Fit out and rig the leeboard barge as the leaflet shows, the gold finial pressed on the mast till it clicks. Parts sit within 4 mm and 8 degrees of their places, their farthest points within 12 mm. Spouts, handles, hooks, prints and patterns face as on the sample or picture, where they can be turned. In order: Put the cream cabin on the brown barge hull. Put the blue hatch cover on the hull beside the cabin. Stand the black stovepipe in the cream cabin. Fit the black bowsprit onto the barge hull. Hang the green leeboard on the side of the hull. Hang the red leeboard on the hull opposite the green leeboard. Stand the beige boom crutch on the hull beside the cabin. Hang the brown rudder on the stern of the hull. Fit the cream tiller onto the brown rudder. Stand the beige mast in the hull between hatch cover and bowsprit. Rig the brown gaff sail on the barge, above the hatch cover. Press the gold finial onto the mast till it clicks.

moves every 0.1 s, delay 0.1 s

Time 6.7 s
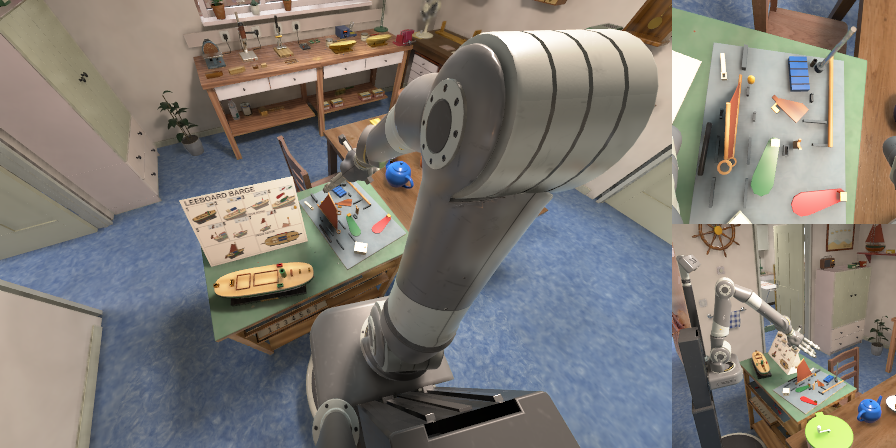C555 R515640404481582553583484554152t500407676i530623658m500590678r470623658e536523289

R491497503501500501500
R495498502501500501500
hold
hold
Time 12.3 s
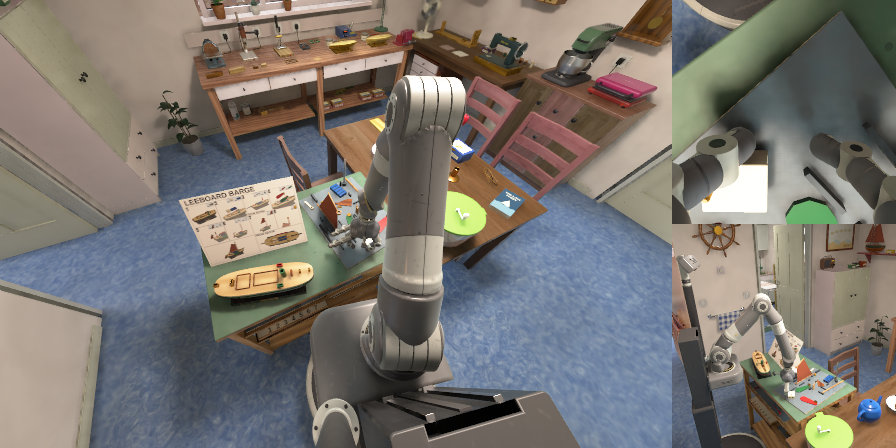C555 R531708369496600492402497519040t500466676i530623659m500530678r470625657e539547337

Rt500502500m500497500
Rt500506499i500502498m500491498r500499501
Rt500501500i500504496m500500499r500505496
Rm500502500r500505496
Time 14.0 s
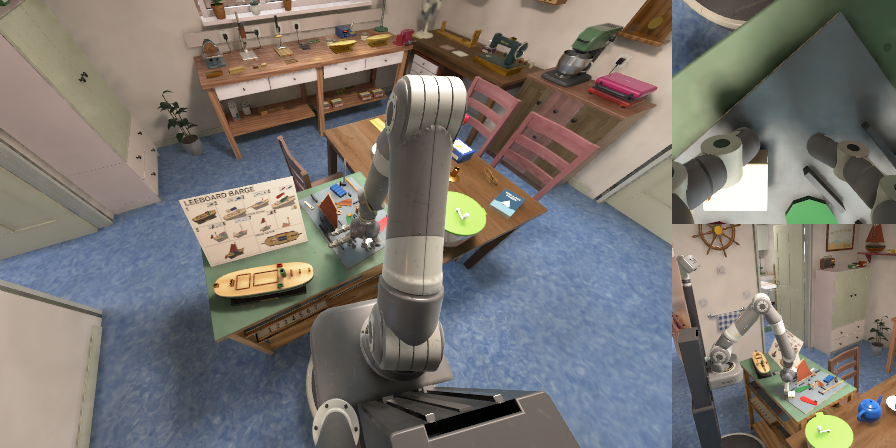C555 R531707368496600492402497519036t500469675i530623659m500528678r470625657e539547337

R515475508500499500500t500485500m500515500
R524478517i500505496m500515500
R524488519
R519497514500499500500
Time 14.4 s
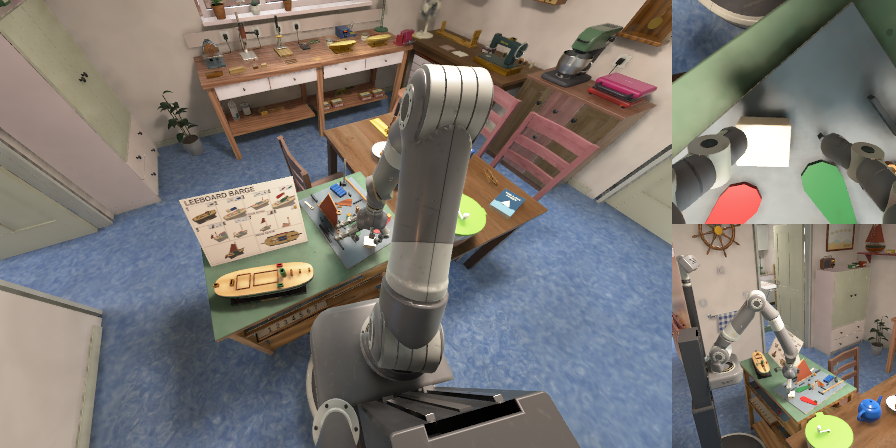C555 R538697373496600492402497518061t500457676i530623659m500541678r470625657e542542330

R509500507i500501499
hold
R500500500
hold
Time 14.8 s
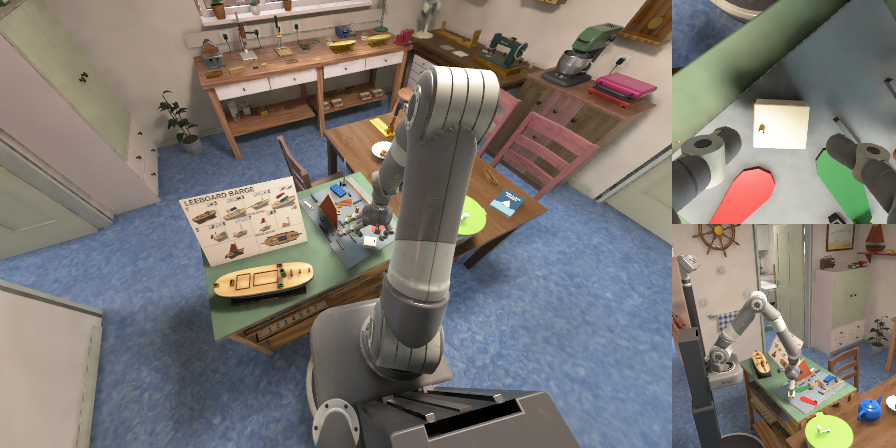C555 R542696376496600492402497517066t500454675i530625657m500544678r470625657e545542331

R500502500
R500509500
R500515500499501500500
R500518501
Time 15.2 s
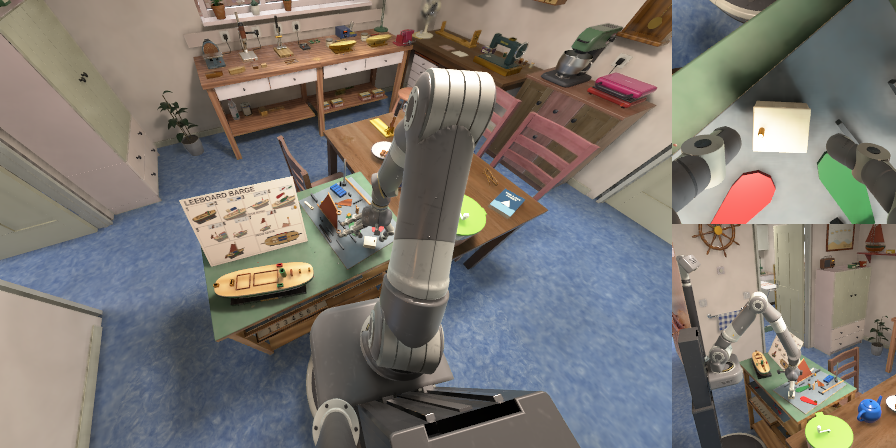C555 R542699376496600492402497517066t500454675i530625657m500544678r470625657e545543332

R500518500
R500517499
R500513500
R500507500
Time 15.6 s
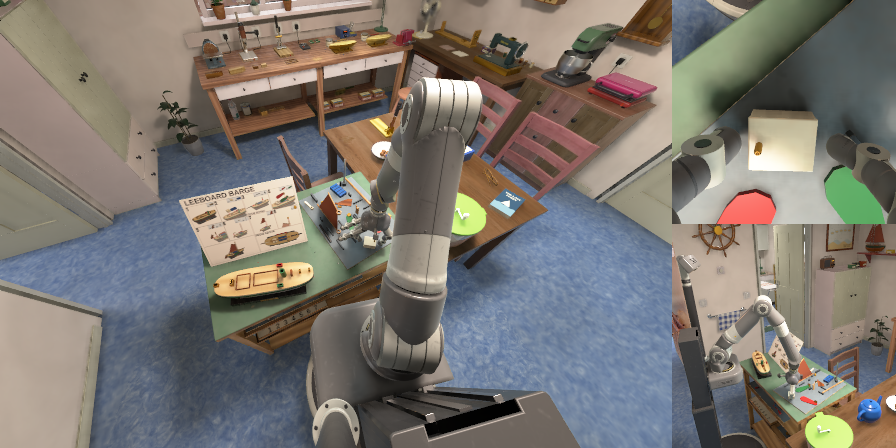C555 R542707376496600491402497518066t500454675i530625657m500544678r470625657e546549338

hold
hold
Rt500506500m500495500
Rt500512500m500488500
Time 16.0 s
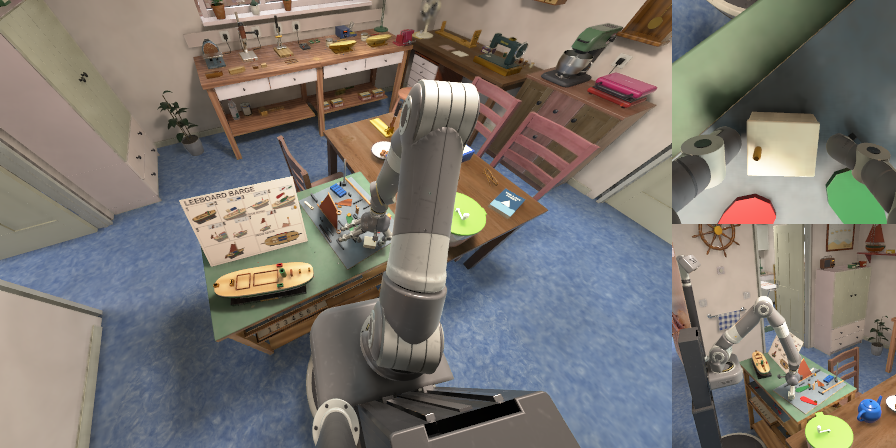C555 R542708376496600491402497518066t500454675i530625657m500544678r470625657e546550339

hold
Rt500511500m500489500
Rt500503500i500498501m500496500r500499501
Rt500505499i500495504m500490498r500496504
Rt500509497i500493506m500483495r500493506
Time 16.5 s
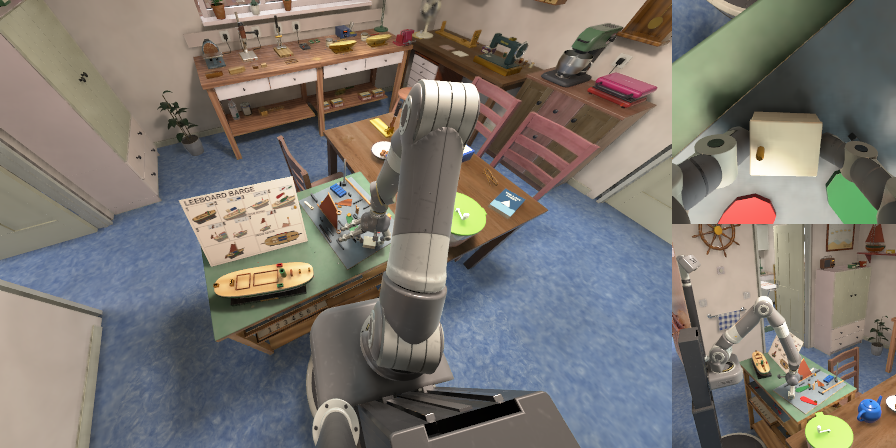C555 R542708376496600492402497518047t500464676i530624657m500535678r470625657e546550339

Rt500510497i500492506m500482495r500492507
Rt500513497i500492506m500481495r500492506
Rt500512497i500492506r500492506
Ri500492505r500492506
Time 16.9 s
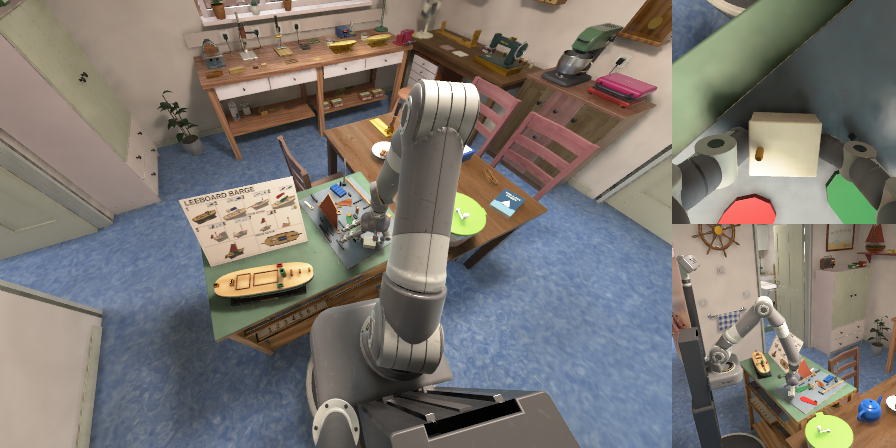C555 R542708376496600492402497518046t500465675i530616664m500533678r470617664e546550339

Ri500492505r500492505
Ri500492505r500493505
R500497500i500492505r500496502
R500488500i500492505r500496502e496491492
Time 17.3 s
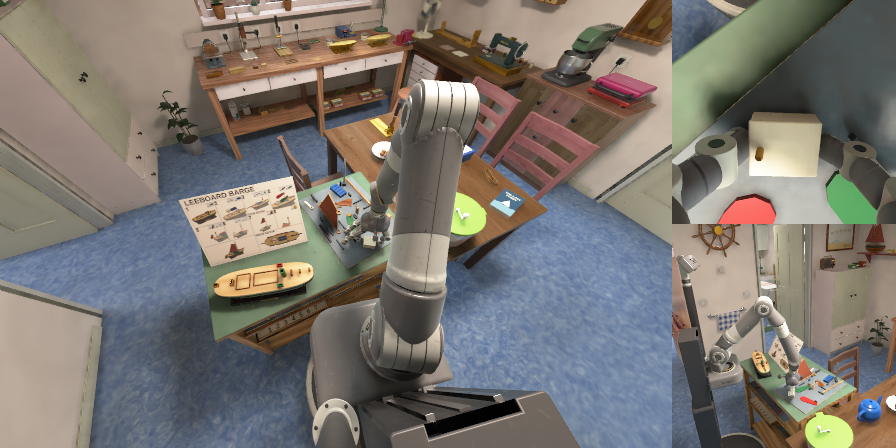C555 R542708376496600492402497518045t500465675i530607670m500533678r470607671e546550339

R498478498500501500500i500491504r500500499
R490470491500503500500
R481467482500507500500
R473466475500510500500i500498501
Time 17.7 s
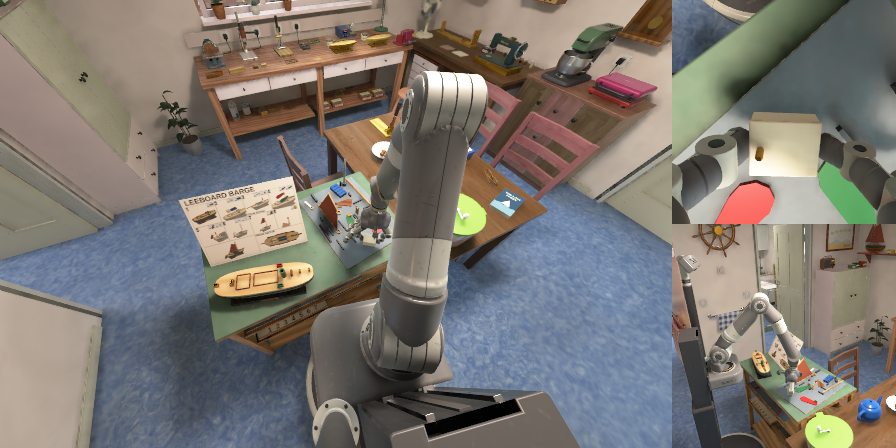C555 R540699374495600492402497520045t500465675i530596675m500533678r470600675e543543332

R468466470500512500500
R465467469499513500500
R464469469499513500500
R461472470499513500500
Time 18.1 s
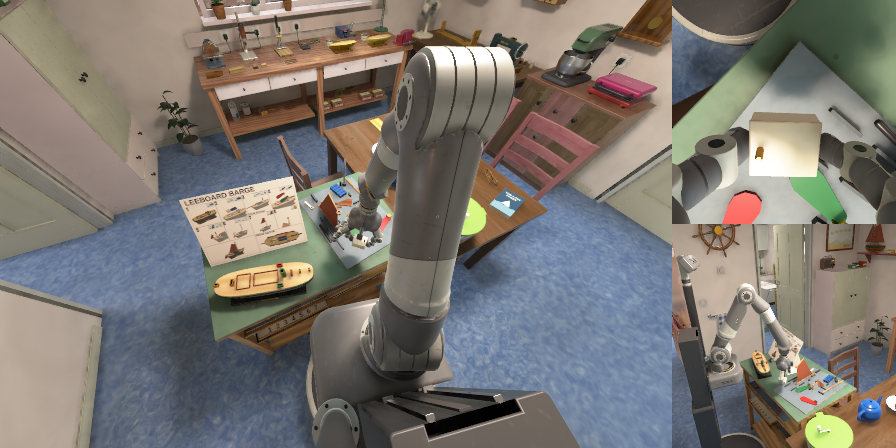C555 R526684362494600494407497537045t500465675i530595676m500533678r470601675e536531315

R458476472499513501500
R454482475499514501500
R451488477499514500500
R448494478499514500500
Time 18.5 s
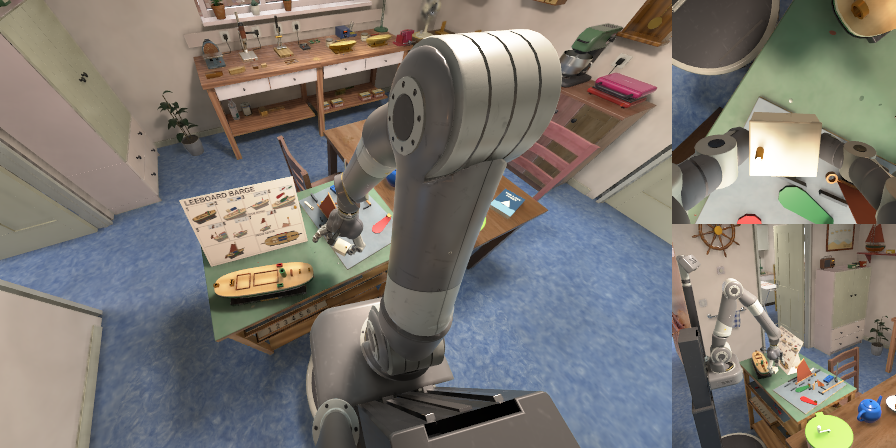C555 R508673350493600495417497556045t500465675i530595676m500533678r470601675e531525298

R447499478500514501500
R449500475500514501500
R451500473500515501500
R450501473500515501500
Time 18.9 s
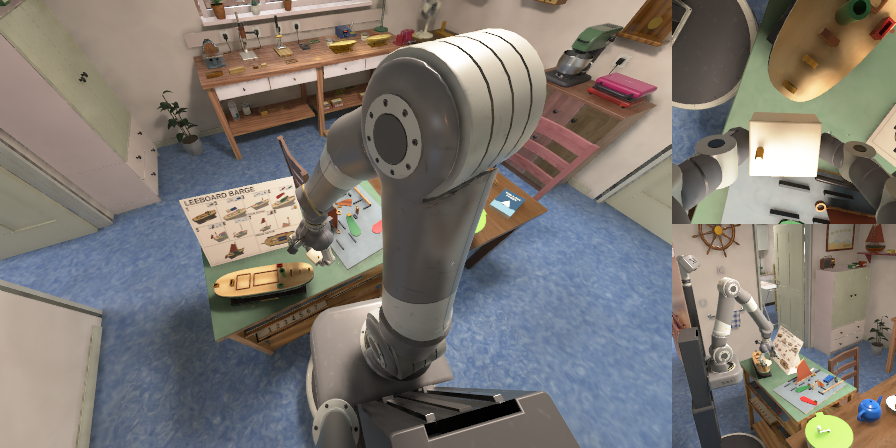C555 R485672339493600496431497572045t500465675i530595676m500533678r470601675e525524293

R449503475499515501500
R447505481499515501500
R446506486500514501500
R445507491500513501500
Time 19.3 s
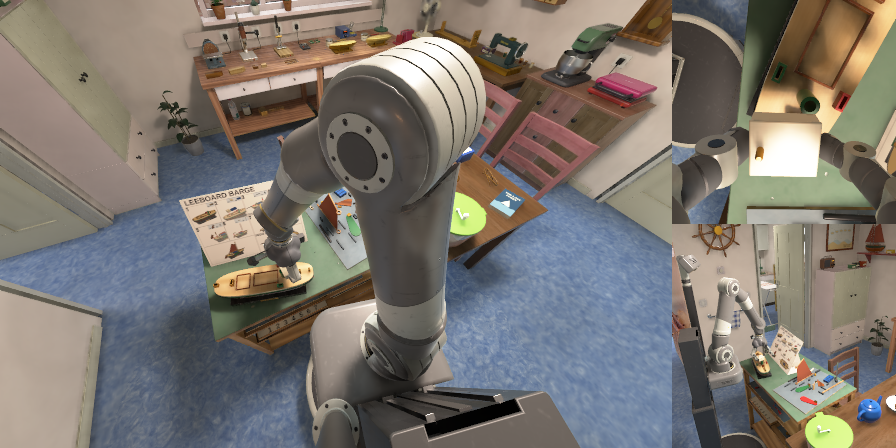C555 R462673329492600498450498586045t500465675i530595676m500533678r470601675e515526293

R444508494500513501500
R444509496500513501500
R447509496500512501500
R454510497501511501500
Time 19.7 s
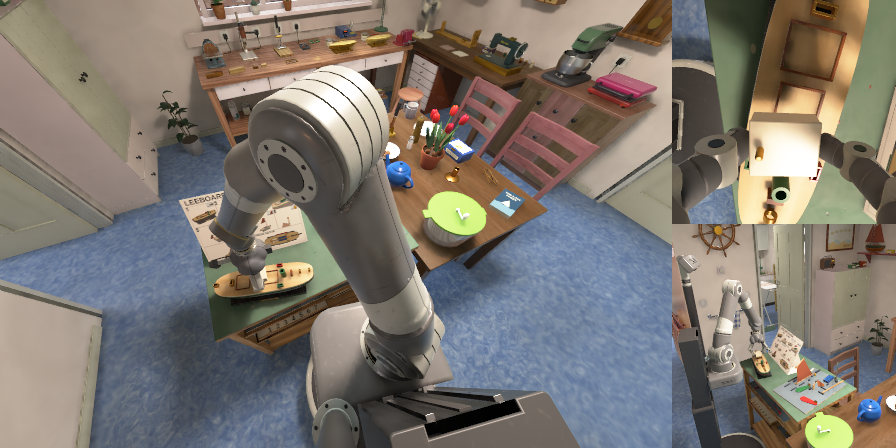C555 R437677325492600500468498595045t500465675i530595676m500533678r470601675e499532296

R465512498501508501500
R481515500500504501500
R494515501500502501500
R499509501
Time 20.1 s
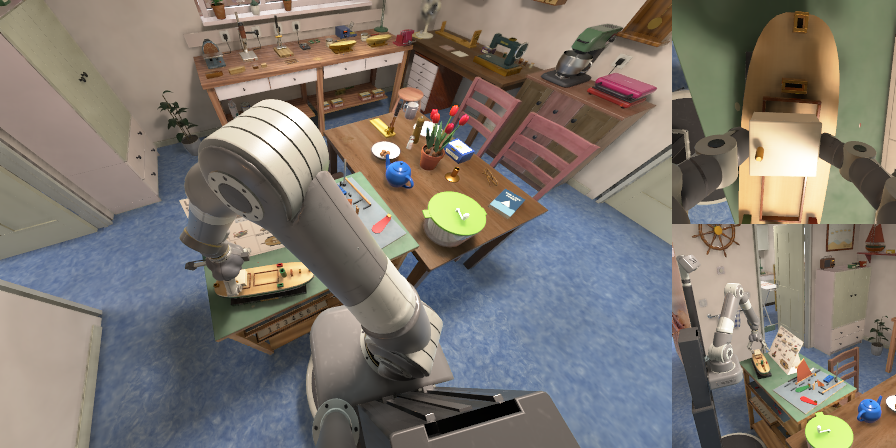C555 R422683324492600501480498598045t500465675i530595676m500533678r470601675e487539298

hold
R501500500
hold
hold
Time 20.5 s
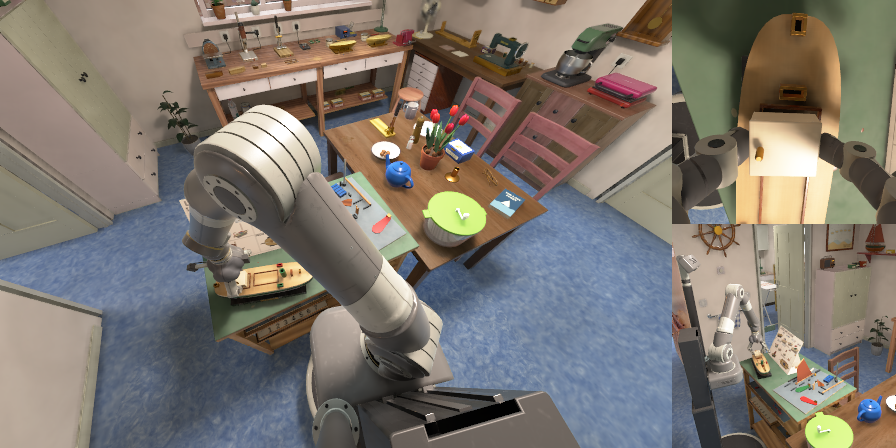C555 R421685324491600501481497598045t500465675i530595676m500533678r470601675e485540298

R501502501500500501500
R501505503500501501500
R501507504500502501500
R500507504
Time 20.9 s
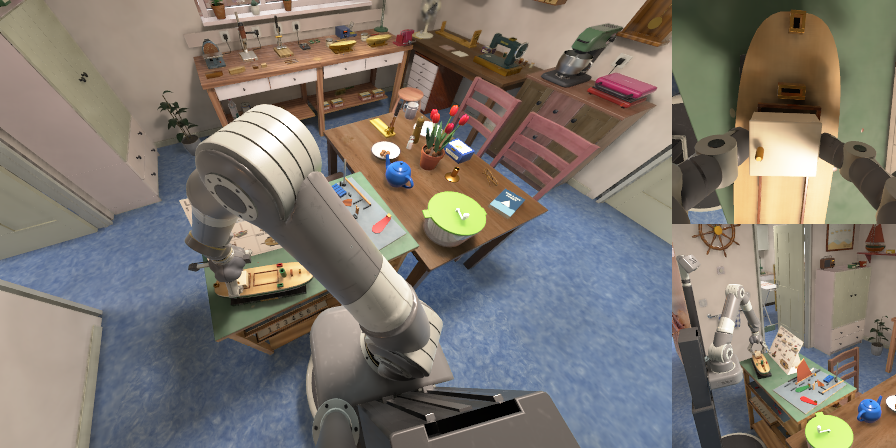C555 R421686325490600501481497598045t500465675i530595676m500533678r470601675e485541299

hold
hold
hold
hold
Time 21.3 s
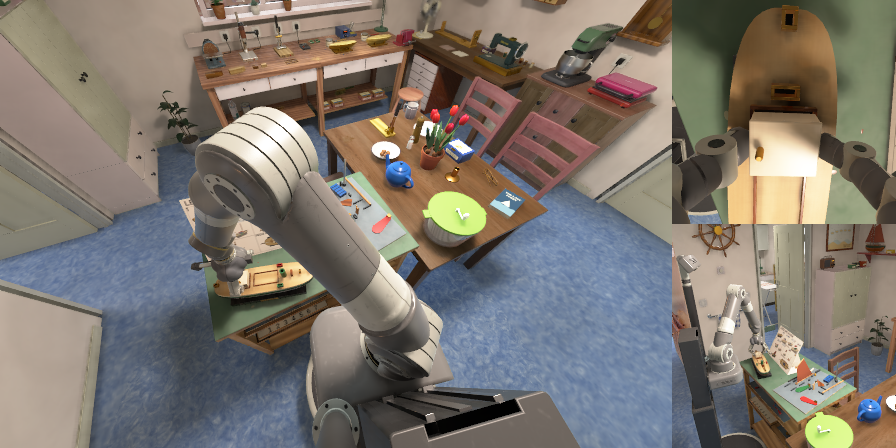C555 R421688326490599501483497598045t500465675i530595676m500533678r470601675e484542300

hold
R500500500501500499500
R500500500501501498500
R500501499
R500502499500500499500
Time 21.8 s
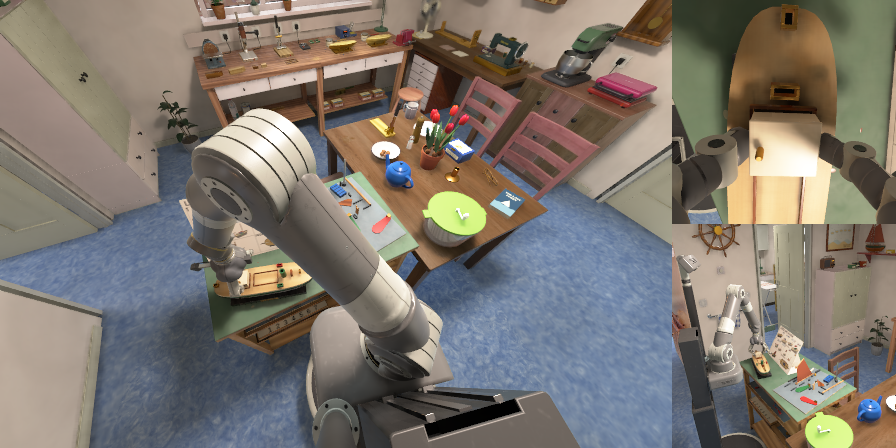C555 R421688326491600502483496598045t500465675i530595676m500533678r470601675e484542299

R500503500
R500504500
R500504500
R500504500
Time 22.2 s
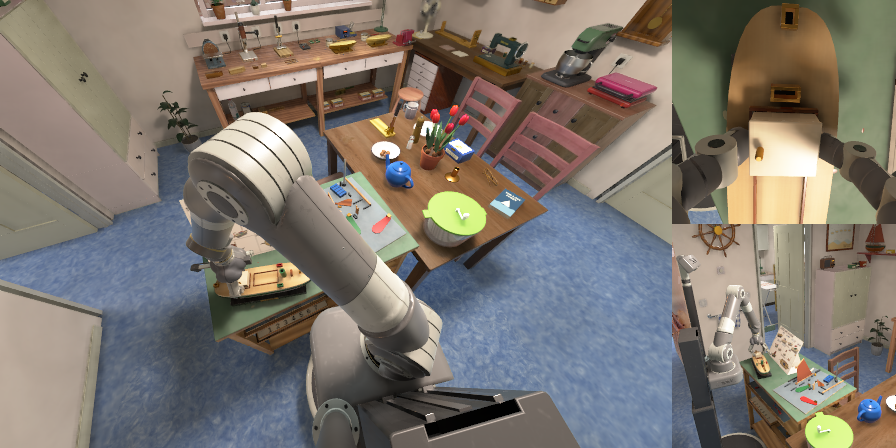C555 R421689326492600502483496598045t500465675i530595676m500533678r470601675e482543299

hold
hold
Rt500509498m500486496r500506497
Rt500503499m500495499r500502499
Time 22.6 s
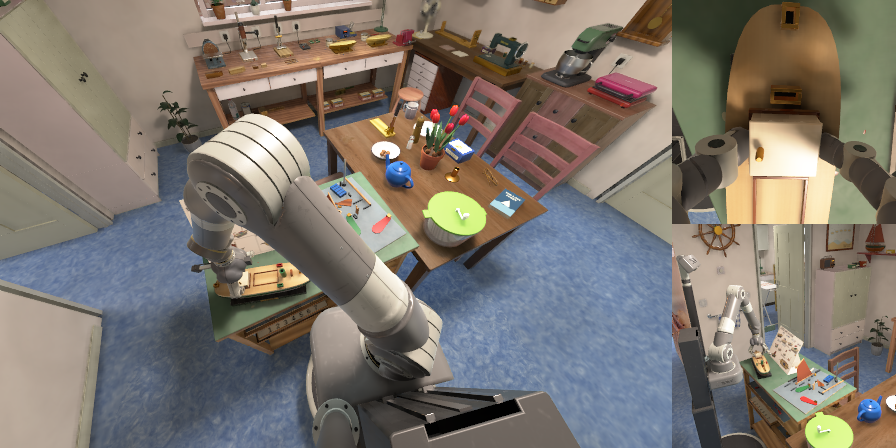C555 R421690326492600502483496598045t500465675i530595676m500533678r470601674e482543299

Rt500499500m500501500r500499500
Rt500498500m500502500
Rt500497500m500503500r500498501
Rt500496500m500504500r500497502
Rt500493500i500514493m500506500r500510494
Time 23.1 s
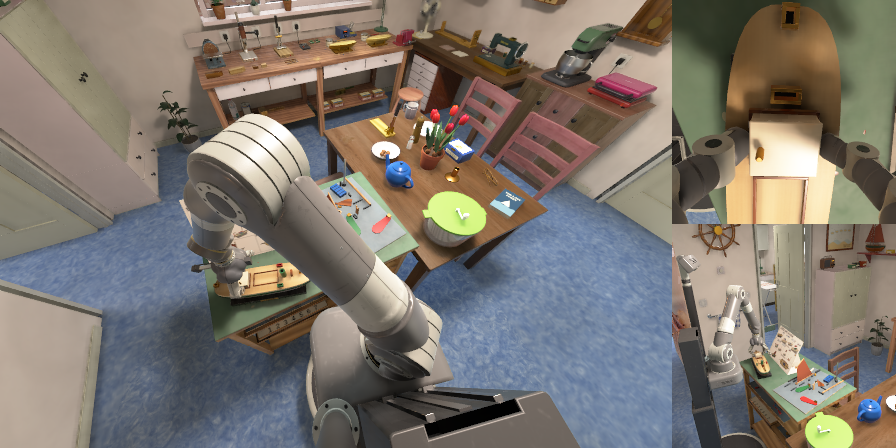C555 R421690326492600502483496598051t500462675i530595676m500536678r470601674e482543299

Ri500520489r500514491
Rt500496500i500522487m500503500r500520486
Ri500516489
Ri500512491r500510492
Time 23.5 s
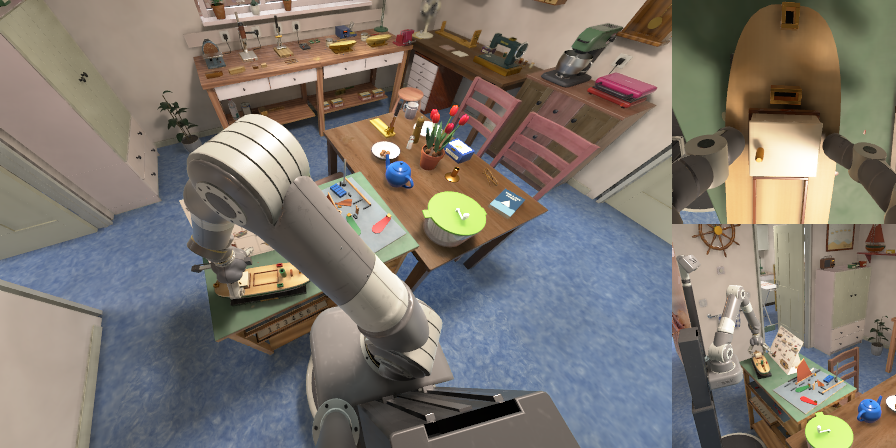C555 R421690326492600502483496598061t500457675i530615665m500541678r470616665e482543299

Rr500505496
Ri500505496r500505496
Rr500503497
hold
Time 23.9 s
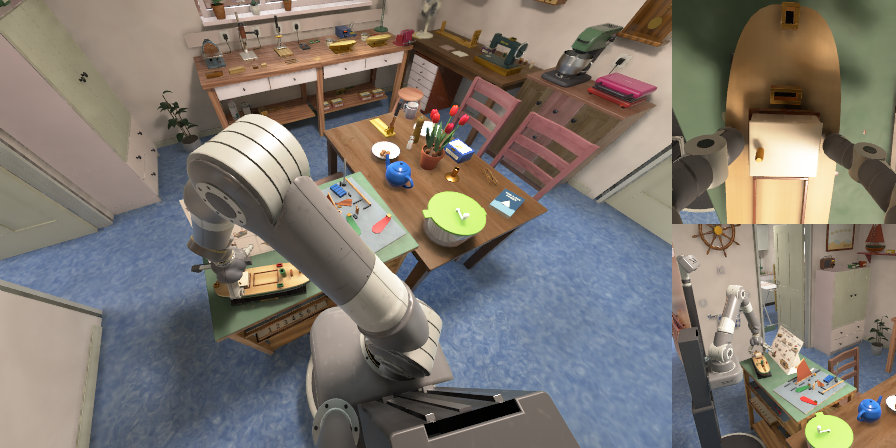C555 R421690326492600502483496598061t500457675i530624658m500541678r470623659e482543299

R501498500
R501490500i500501499
R502479502
R508469510500503500500t500504500i500500499m500493499r500499501
